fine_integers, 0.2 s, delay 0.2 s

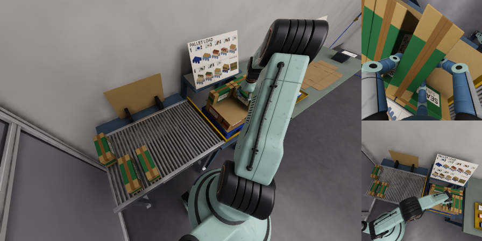R 332 -511 160, 0 -26 -97, 0 97 -26, 57, tips 0 -50 147, 24 17 145, -25 16 145. Base. Head -31 55. Camera 32 172 748, 49 -30 -82, -52 -85 0
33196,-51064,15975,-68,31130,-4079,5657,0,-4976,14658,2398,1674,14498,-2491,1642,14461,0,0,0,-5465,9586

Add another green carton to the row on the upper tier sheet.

34170,-51810,14234,-201,31113,-4289,4127,0,-1954,13957,1958,-336,13956,-2139,-265,13959,-7,-9,1,-5465,9583
